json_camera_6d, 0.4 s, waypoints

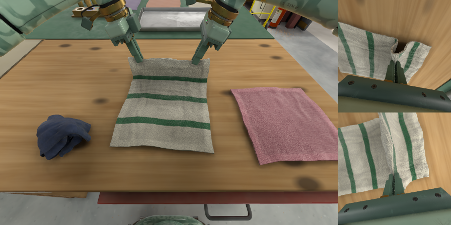R 87 -174 429, -32 53 79, 6 -82 57, 3. L -101 -184 439, 28 58 77, 7 -81 58, 4. Base. Head 0 54. Camera 1145, 0 -58 -81
{"right": {"position": [0.087, -0.174, 0.429], "rotation": [-0.946, -0.234, -0.226, 0.065, -0.817, 0.573], "gripper": 0.003}, "left": {"position": [-0.101, -0.184, 0.439], "rotation": [-0.957, 0.108, 0.270, 0.074, -0.809, 0.583], "gripper": 0.004}, "base": [0.000, 0.000, 0.000], "head": [0.001, 0.951]}

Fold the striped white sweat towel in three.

{"right": {"position": [0.081, -0.114, 0.357], "rotation": [-0.972, -0.183, -0.147, 0.063, -0.807, 0.588], "gripper": 0.002}, "left": {"position": [-0.107, -0.126, 0.368], "rotation": [-0.979, 0.055, 0.195, 0.072, -0.805, 0.589], "gripper": 0.000}, "base": [0.000, 0.000, 0.000], "head": [0.002, 0.951]}
